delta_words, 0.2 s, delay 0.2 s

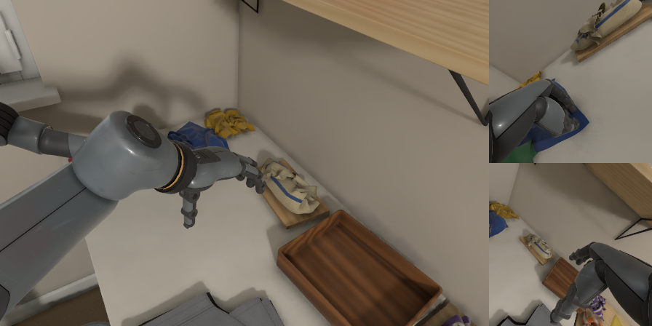R -30 392 382, 13 98 12, 73 -18 66, 96, tips 18 -13 122, 29 105 124, 6 107 124, -18 107 121. L -161 722 796, 2 100 2, -77 3 -63, 11, tips 17 -33 124, 25 -61 125, 6 -60 125, -14 -61 121. Camera 740, 2 64 77, 100 -3 0

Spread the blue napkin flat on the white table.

R right 0t500500501i500501500m500500500r500500500 L right 4 down 2 near 29 cw 1 open 2t500502500i500500501m500500500r499499500
